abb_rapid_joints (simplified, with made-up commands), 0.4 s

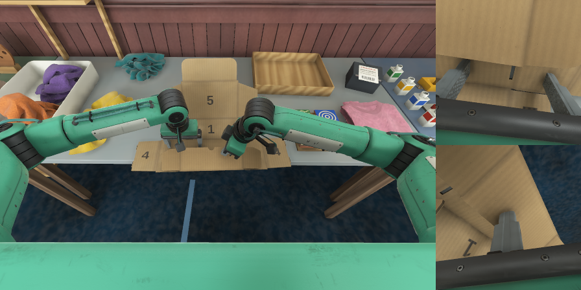R joints 59 34 -75 117 -117 76 5, 487 -24 805, 12 37 -92, -95 30 -1, 0. L joints 65 35 -80 108 62 -89 72, 540 120 776, 13 0 -99, -1 100 0, 100. Torso joints 562. Base. Head 0 54. Camera 120 -2 1344, 59 0 -81, 0 -100 0
T_ROB_R: MoveAbsJ [59.3,33.5,-75.1,116.5,-116.5,75.8,5.3], v10, fine, tool0;
T_ROB_R: g_MoveTo 0.0;
T_ROB_L: MoveAbsJ [64.6,35.1,-80.3,108.1,61.9,-88.9,71.8], v10, fine, tool0;
T_ROB_L: g_MoveTo 100.1;
Set_torso [561.8];
Set_base [0.0,0.0,0.0];
Set_head [0.1,53.9];

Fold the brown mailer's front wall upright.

T_ROB_R: MoveAbsJ [58.3,32.6,-76.0,114.4,-117.4,74.5,4.2], v40, fine, tool0;
T_ROB_L: MoveAbsJ [64.1,34.9,-80.9,107.5,61.7,-88.3,71.3], v20, fine, tool0;
T_ROB_L: g_MoveTo 100.0;
Set_torso [558.9];
Set_base [0.1,0.1,0.1];
